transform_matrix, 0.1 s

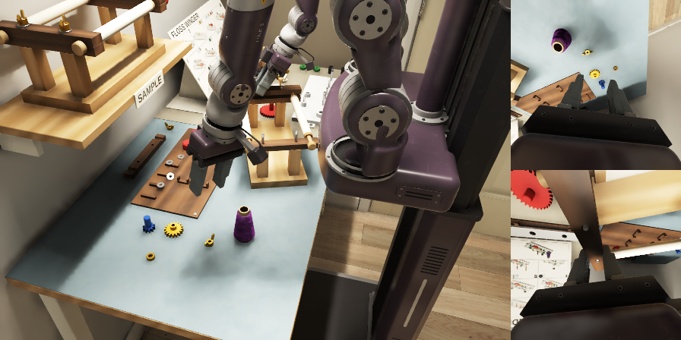R 359 -241 147, 46 18 -87, -37 93 0, 27. L 340 242 183, 23 5 -97, 55 81 18, 45. Base. Camera 101 801 700, 19 -76 -63, -97 -26 1
right matrix: -0.805 -0.368 0.465 0.359 -0.320 0.930 0.182 -0.241 -0.499 -0.002 -0.867 0.147; gripper: 0.027
left matrix: -0.800 0.553 0.234 0.340 0.578 0.814 0.052 0.242 -0.161 0.177 -0.971 0.183; gripper: 0.045
base: 0.000 0.000 0.000

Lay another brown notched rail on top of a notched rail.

right matrix: -0.806 -0.367 0.464 0.360 -0.319 0.930 0.182 -0.241 -0.498 -0.002 -0.867 0.139; gripper: 0.000
left matrix: -0.800 0.553 0.234 0.340 0.578 0.814 0.052 0.242 -0.162 0.177 -0.971 0.183
